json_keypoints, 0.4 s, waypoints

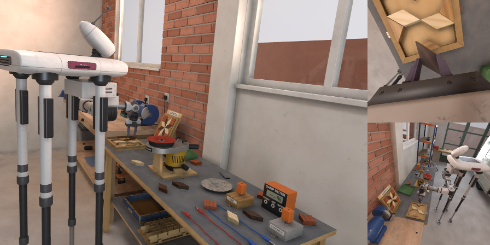R 647 294 122, 6 18 -98, 94 -33 0, 39. Base. Camera -621 -1395 646, 72 66 -19, 68 -72 9
{"arm": {"points": [639.6, 272.7, 239.7, 619.0, 303.7, 121.8, 674.7, 284.2, 121.7]}, "base": [0.0, 0.0, 0.000]}

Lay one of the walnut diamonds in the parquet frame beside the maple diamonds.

{"arm": {"points": [658.5, 406.1, 213.1, 642.4, 435.0, 95.2, 688.7, 422.1, 95.6]}}
